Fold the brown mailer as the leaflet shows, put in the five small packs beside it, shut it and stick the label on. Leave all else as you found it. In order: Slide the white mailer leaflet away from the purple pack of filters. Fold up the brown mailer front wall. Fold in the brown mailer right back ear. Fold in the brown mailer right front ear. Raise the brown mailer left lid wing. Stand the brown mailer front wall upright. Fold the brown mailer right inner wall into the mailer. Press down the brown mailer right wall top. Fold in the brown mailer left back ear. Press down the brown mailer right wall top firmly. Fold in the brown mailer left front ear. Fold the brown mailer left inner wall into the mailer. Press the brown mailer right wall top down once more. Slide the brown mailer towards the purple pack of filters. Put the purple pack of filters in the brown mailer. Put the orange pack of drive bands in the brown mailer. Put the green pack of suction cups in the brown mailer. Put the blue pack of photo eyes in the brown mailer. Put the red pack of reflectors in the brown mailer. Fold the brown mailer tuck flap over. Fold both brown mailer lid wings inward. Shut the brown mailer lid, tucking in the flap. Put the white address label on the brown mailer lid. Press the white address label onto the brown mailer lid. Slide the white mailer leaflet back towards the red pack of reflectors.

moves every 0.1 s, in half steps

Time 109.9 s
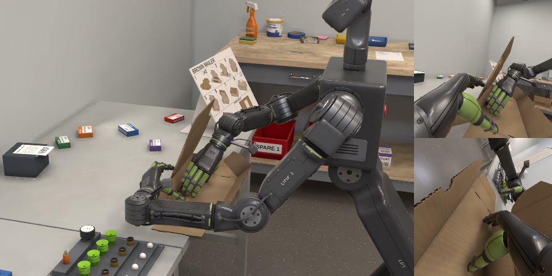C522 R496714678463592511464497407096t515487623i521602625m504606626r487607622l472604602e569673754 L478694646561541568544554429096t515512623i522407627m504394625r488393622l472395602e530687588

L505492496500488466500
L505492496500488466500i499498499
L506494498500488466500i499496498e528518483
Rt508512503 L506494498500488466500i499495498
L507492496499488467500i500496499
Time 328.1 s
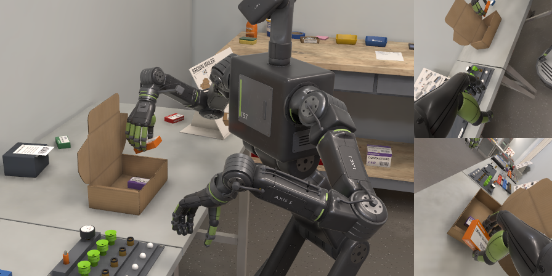C522 R451688700499600500474499404049t514510624i521574625m504574626r487570622l472570609e504675768 L496686558485598490566503425052t515487624i521419625m504420625r488419621l472417609e586663542

R474500413500500512500
R474498413500500512500e424486482
R474498413500500512500e420490471
R471500412500502512500e422498458
R472500414500502512500e429514442
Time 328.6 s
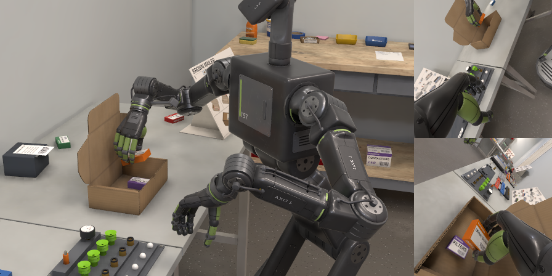C522 R444689677490599502474499403049t514510624i521574625m504574626r487570622l472570609e482671762 L496686558485598490566502425052t515487624i521419625m504420625r488419621l472417609e586663542

R474502418500500512500
R482522443501500518500
R490544471503502524500
R496554489504502526500
R496558493504500526500
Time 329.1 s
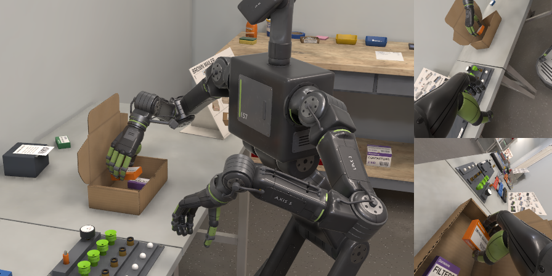C522 R439697664473596505474497404049t514510624i521574625m504574626r487570622l472570609e478678752 L496686557485598491566503425052t515487624i521419625m504420625r488419621l472417609e586663542

R497566495503500521500
R499572498502500515500
R502556499
R504534502
R501514502
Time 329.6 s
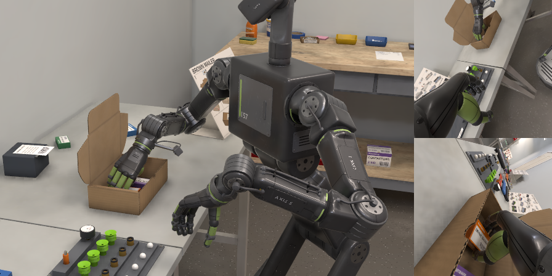C522 R439712663463593506474496403049t514510624i521574625m504574626r487570622l472570609e487683753 L496686557485598491566503425052t515487624i521419625m504420625r488419621l472417609e586663542

hold
R501500502i500488498r500499500
hold
Rt500519498i500491499m500493498
Rt500506500i500497500m500498500
Rt500499500i500501500m500501500r500501500l500501500
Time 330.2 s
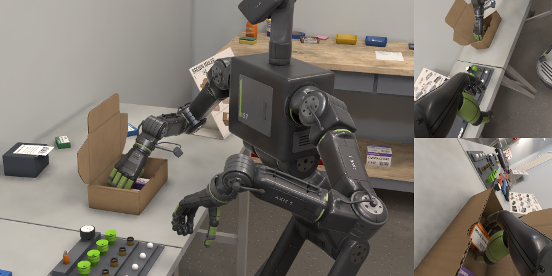C522 R439713663462592506474495404051t514509624i521575626m504575626r487570621l472570609e487683753 L496686557485598491566503425052t515487624i521419625m504420625r488419621l472417609e586663542

Rt500497500i500503500m500503500r500503500l500504500
Rt500496500i500505500m500505500r500506500l500506500
Rt500486499i500519499m500515500r500523501l499524498
Rt501489500i500516500m500517500r501522501l500522498
Rr500517500
